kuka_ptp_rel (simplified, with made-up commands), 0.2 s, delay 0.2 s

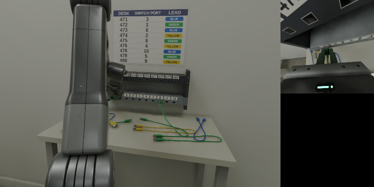R joints -38 33 82 15 21 15, 591 368 905, 48 50 -72, 31 -86 -40, 15. Torso joints 312. Base. Camera -145 -244 1144, 84 50 -22, 51 -86 3

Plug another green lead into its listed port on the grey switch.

PTP_REL {A1 0.06, A2 0.30, A3 -0.56, A4 -0.06, A5 0.27, A6 0.04}
GRIP(0.4)
